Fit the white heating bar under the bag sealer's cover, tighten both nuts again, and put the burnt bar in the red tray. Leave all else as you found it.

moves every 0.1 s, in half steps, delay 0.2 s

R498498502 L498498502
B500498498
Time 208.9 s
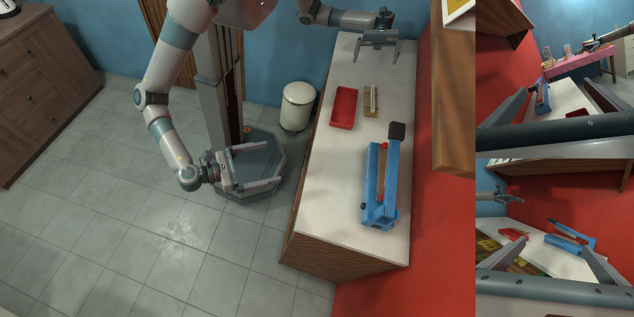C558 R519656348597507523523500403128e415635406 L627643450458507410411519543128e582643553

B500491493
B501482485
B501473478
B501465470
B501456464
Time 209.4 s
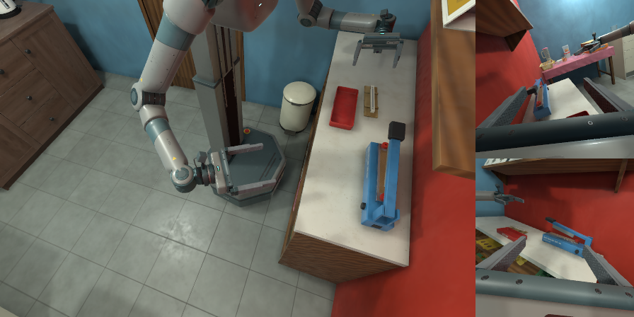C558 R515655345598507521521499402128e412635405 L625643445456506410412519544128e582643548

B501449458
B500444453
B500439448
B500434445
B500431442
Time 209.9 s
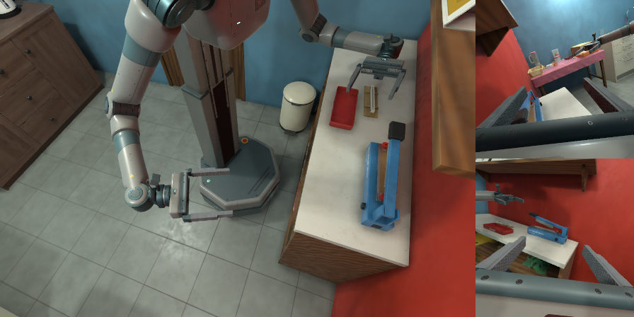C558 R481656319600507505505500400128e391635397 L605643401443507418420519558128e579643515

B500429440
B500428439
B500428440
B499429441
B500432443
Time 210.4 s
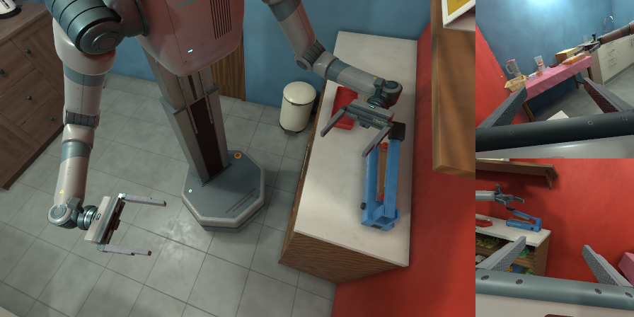C558 R428656295598507483483500401128e358635390 L566643347426507433435519573128e567643465

B500436446
B500441450
B500446455
B501453460
B501461466
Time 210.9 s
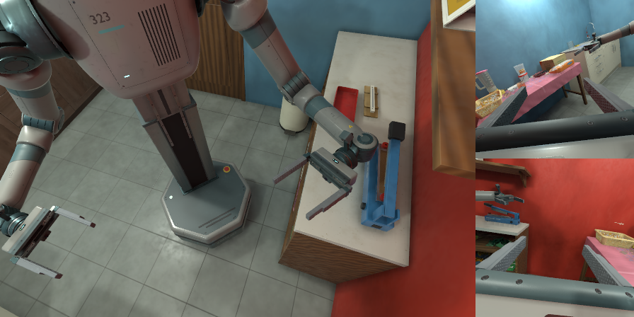C558 R379656283594507466466500406128e325635390 L525643310415507447449519584128e545643421

B501469473
B501477481
B501486489
B500494495
hold
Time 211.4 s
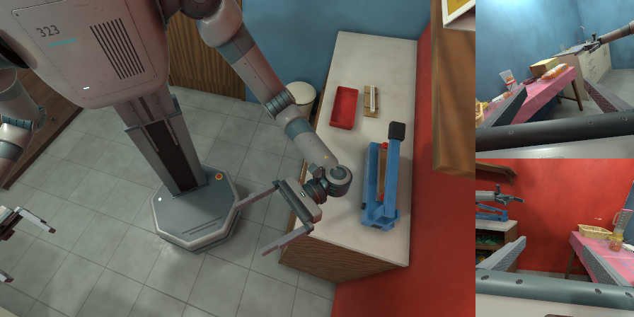C558 R348656281589507455455500411128e306635393 L496643290410507457459519589128e529643399

hold
hold
hold
hold
R498504502 L498502502
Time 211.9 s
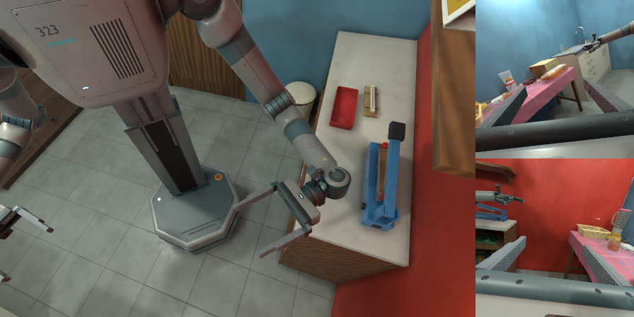C558 R347655281589507454454500411128e305635393 L495643289409507458460519590128e527643397

R500514504e500514500 L500512504e500514500
R502528504e500532500 L502530504e500532500
R500544502e500548500 L500546502e500548500
R500558502e502554498 L500558502e498554500
R498560502e502554498 L500558502e498552500
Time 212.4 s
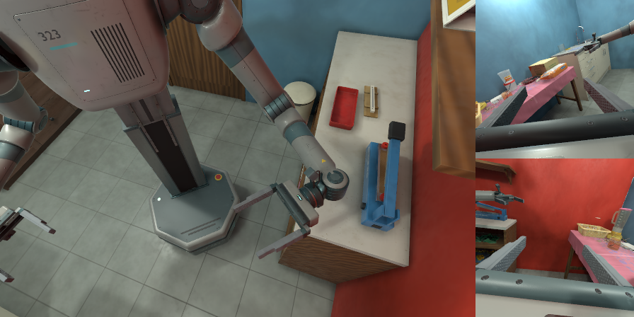C558 R346659281589507455454500411128e305637393 L495647289409507458460519590128e527645397

R500556502e502552498 L500554502e498550500
R500548502e500550500 L500548502e500550500
R500548502e500550500 L500550502e500550500
R500548502e500550500 L500550502e500550500
R500548502e500550500 L500548502e500550500
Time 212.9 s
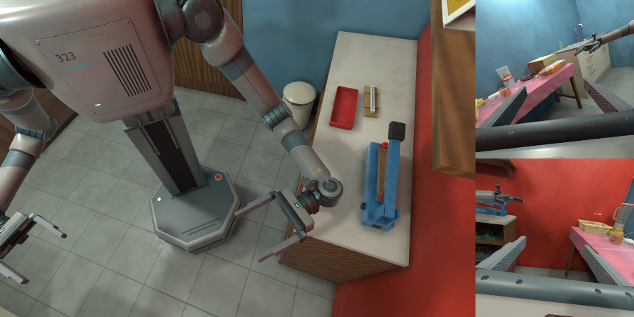C558 R346672281589507454454500411128e306649392 L495659289409507458460519590128e527656397

R500548502e500550500 L498548502e500550500
R500548502e500550500 L498546502e500550500
R500544502e498548502 L500542502e502548500
R500532502e496544504 L500532502e504546500
hold
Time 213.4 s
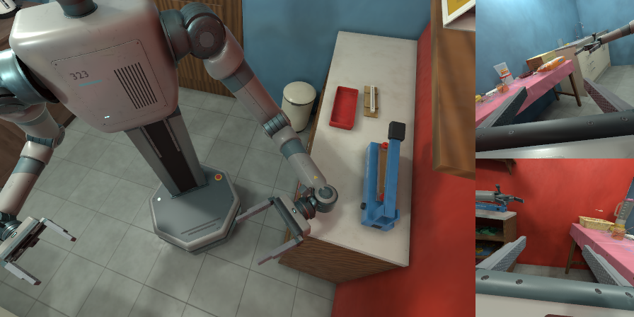C558 R346683281589507454454500411128e306660392 L494671289409507458460519590128e527667397

hold
hold
hold
hold
L519476514504498519460
L540450524510496539460
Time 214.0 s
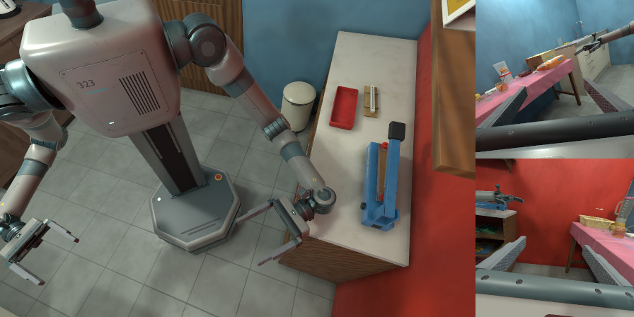C558 R346686281589507454454500411128e305666393 L495674289409507458460519590128e527673397

R500500502 L562426539516494560460
L572414544519496570460
L579410550520498577460
L583410553518502578462
L583414553518504578500
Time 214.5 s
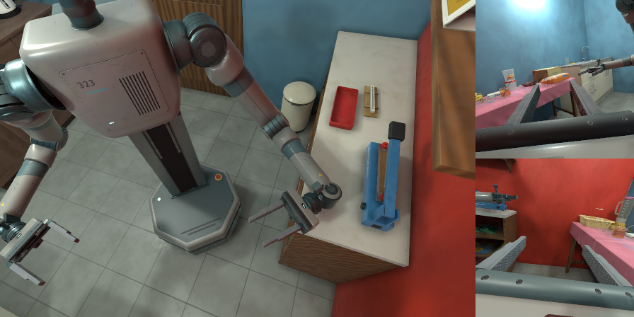C558 R346686281589507454454500411128e305666393 L504663294412484455455498589052e526673401

L579416550518504578500
L576424546520506578500
L572432542520506578500
L568440537518506578500
L563448533516506580500
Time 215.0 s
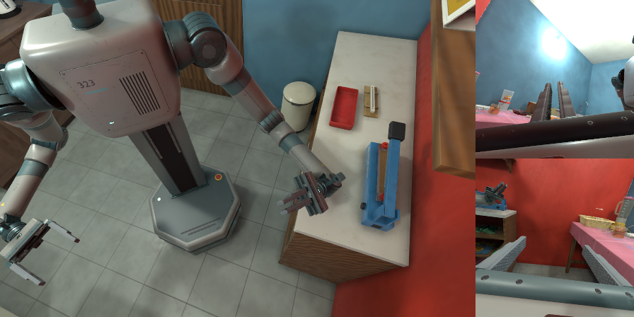C558 R347686281589507454454500411128e305666393 L520646304430448451466464587014e522675410

L559456528512506580500
L554466526508508579500
L550476523504508581500
L546486523500508580500
L546496525496508580500
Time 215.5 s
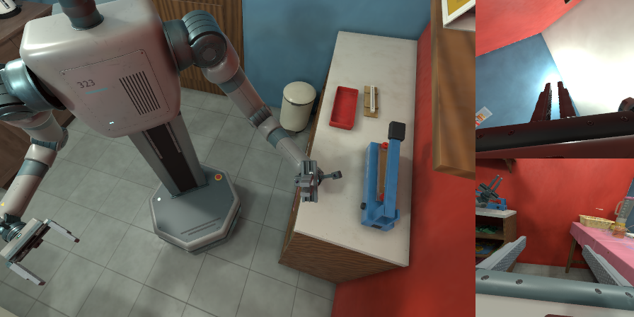C558 R346686281589507454454500411128e305666393 L536633312471421445504442581014e510679420

L547504527492508580500
L555512534490508579500
L562516541486510577500
L571522552484510577500
L580526559484510577500
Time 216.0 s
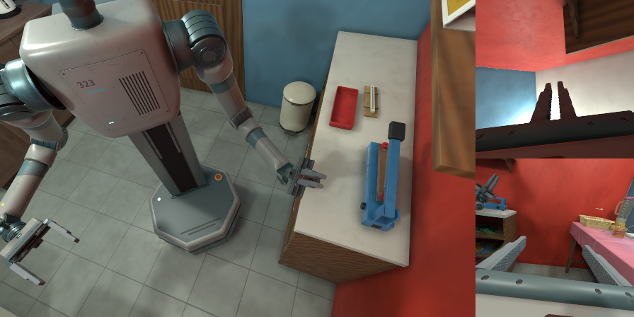C558 R346686281589507454454500411128e305666393 L546633317518417448542459581014e489684424

L589532570482510577500
L595534576482512577500
L600538581480512576500
L602540585478512576500
L603546589474514574500
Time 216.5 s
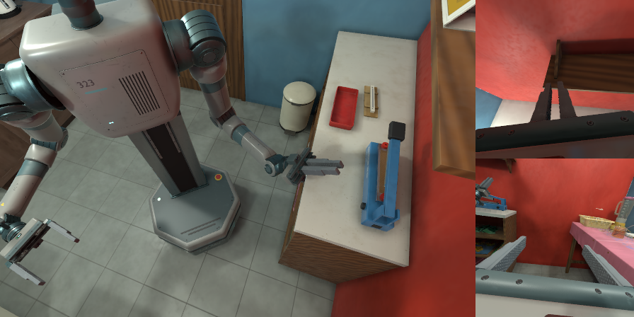C558 R346686281589507454454500411128e305666393 L564639330559434454561500579014e472684428

L603550591470516573500
L603554593466516571500
L599556595461516568500
L593560596457518564500e498514441
L591562596453518561500e521512456
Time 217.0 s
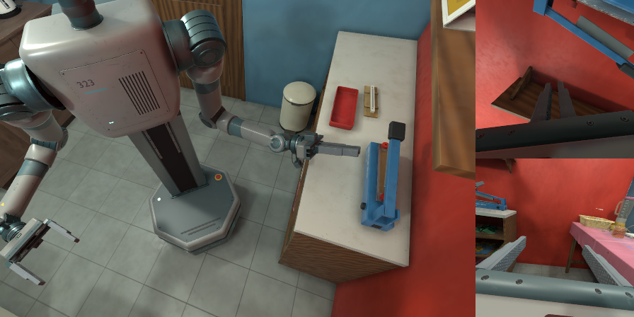C558 R346686281589507454454500411128e305666393 L587649349582466455557549566014e462684427

L589566596450518559500e542508484
L587566594448518559500
L585570593448516557500
L581566591448516555500
L568560579455514548500
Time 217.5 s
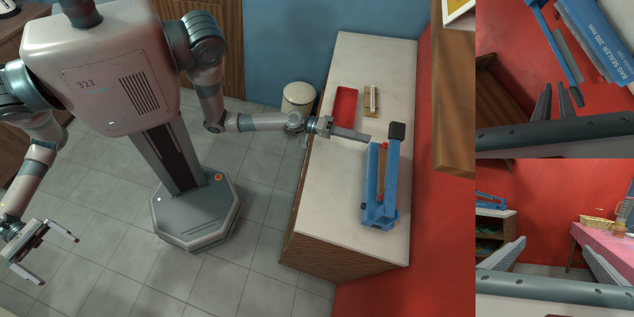C558 R346686281589507454454500411128e305666393 L607662370586489450532589534014e468686423

L554546564464510538500
L532528538479506524500
L516514518491502511500
hold
hold
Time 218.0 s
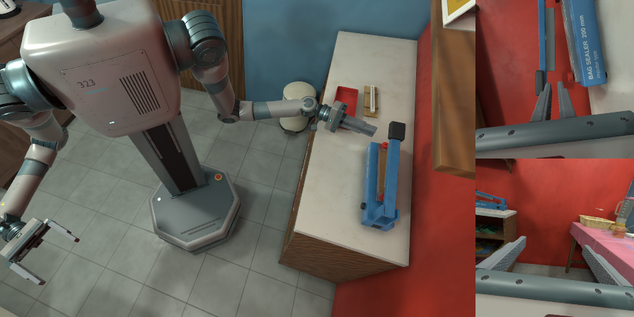C558 R346686281589507454454500411128e305666393 L620674386582500443501600501014e481682433

hold
L529502477
L557502458
L574502445
L567502453
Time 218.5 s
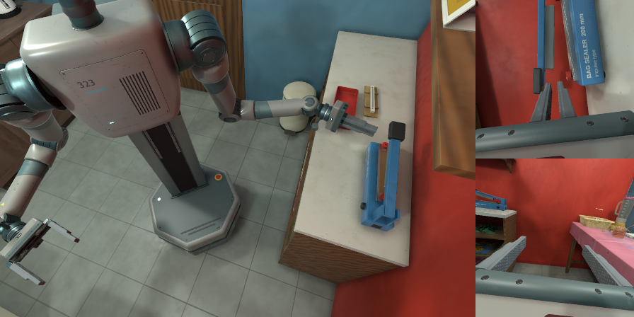C558 R346686281589507454454500411128e305666393 L622675386582500443500600500014e483682433

L543500470
L520498486
hold
hold
hold
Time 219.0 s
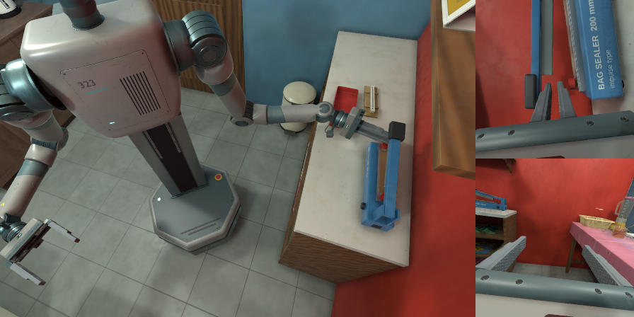C558 R347686281589507455454500411128e305666393 L634675377582500443500600500014e495682427

L500498500500500500540
L500498500500500500540
L500498500500500500540
hold
hold
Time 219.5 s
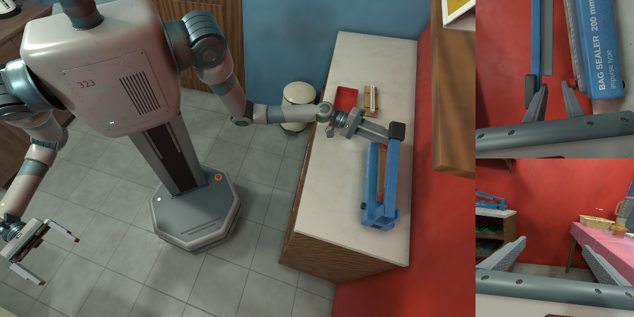C558 R346686281589507454454500411128e305666393 L634675377582500443500600500031e495682427

hold
hold
hold
L498472496502500500490
L497432492e508492517
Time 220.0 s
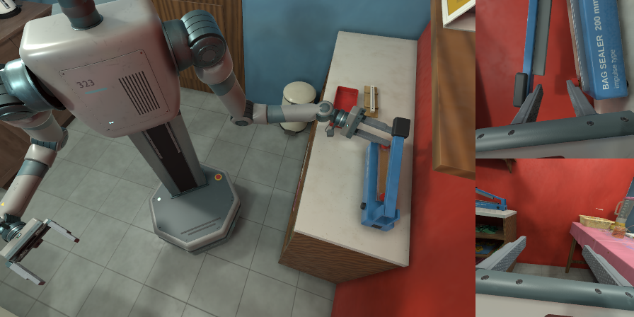C558 R346686281589507454454500411128e305666393 L634674377582499443501600500054e496682427

L492384477502500498500e516496500
L486366464502500498500e521502468
L479356450502500498500e528508441
L476358437502500498500e536506425
L471366427502502496500e541506416
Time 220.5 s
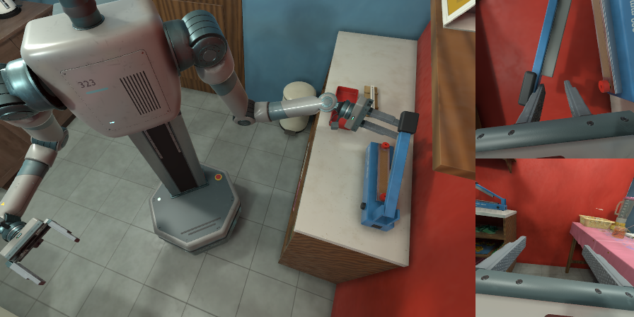C558 R347686281589507454454500411128e305666393 L633656372582501442501600502044e498681427

L469374416e544502410
L466384406500502496500
L460392397
L457404389500502496500
L454414381
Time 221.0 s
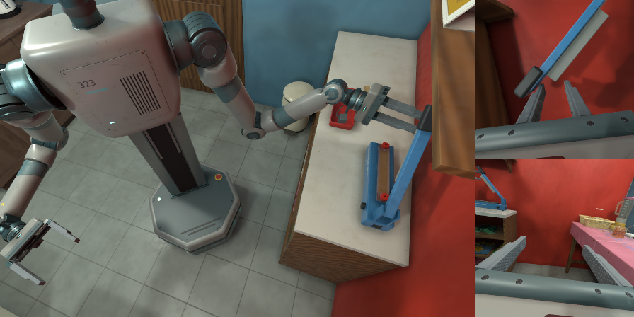C558 R347686281589507454454500411128e305666393 L626628354581501442502600504044e507682408

L453426374502504496500
L451436368
L448454364502504498500
L445468372
L441494428495508508500
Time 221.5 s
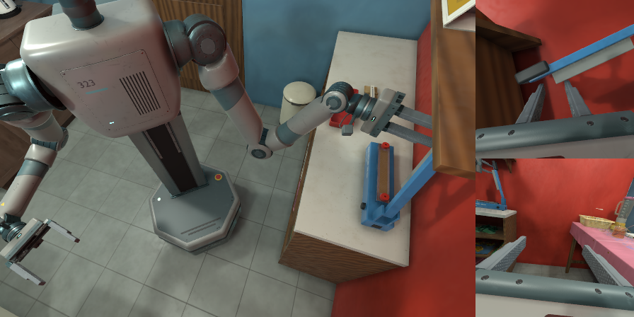C558 R347686281589507454454500411128e305666393 L617612328581500441504600506044e513679382

L440520494486514519500
L458554534474522538500
L480578536466526553500
L498594534465528565500
L503598532467526569500
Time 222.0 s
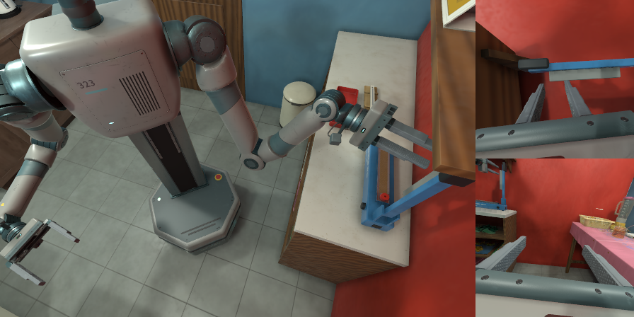C558 R346686281589507454454500411128e305666393 L605615318575505434490599497044e506679370

L502600534470524571500
L502602534472522574500
L502602534478518576500
L500602534482516577500
L500604534488514577500
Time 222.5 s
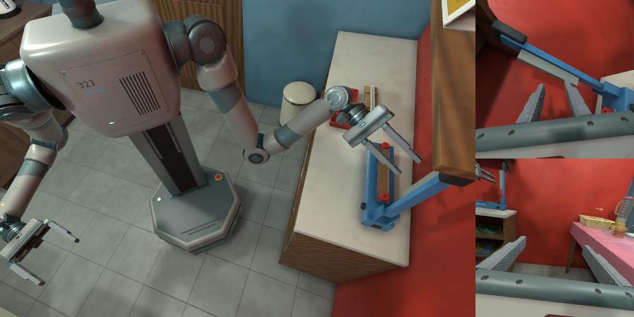C558 R346686281589507454454500411128e305666393 L606637325553522418439577481044e508680377

L502610534492512580500
L515620528498508580500
L527628515502504577500
L533628487506502563500
L532618463505502549500
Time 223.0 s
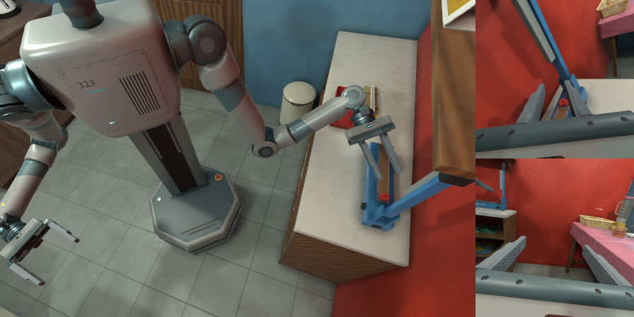C558 R346686281589507455454500411128e305666393 L607662331526539412405527484044e516678383

L524592446505500529500
L514562445
L506530460
L502512482
hold
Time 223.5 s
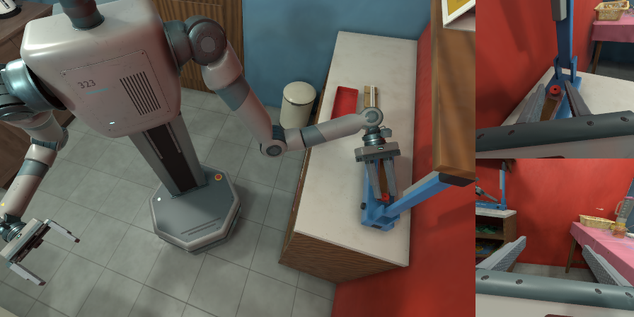C558 R347686281589507454454500411128e305666393 L613683323513547413401499485044e523674381

hold
hold
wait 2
L498496502
L498494504
hold
